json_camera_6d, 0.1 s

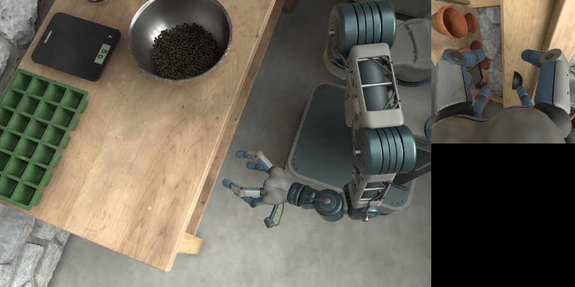R 70 87 1097, -82 -26 52, 2 -90 -43, 101, tips 0 -60 157, 60 0 158, 0 60 157, -60 0 158. Camera 1112, -8 -28 -96
{"arm": {"position": [0.070, 0.087, 1.097], "rotation": [-0.578, 0.342, -0.741, 0.016, -0.903, -0.429], "gripper": 0.101, "thumb": [0.000, -0.060, 0.157], "index": [0.060, 0.000, 0.158], "middle": [0.000, 0.060, 0.157], "ring": [-0.060, 0.000, 0.158]}}

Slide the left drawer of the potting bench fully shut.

{"done": true}
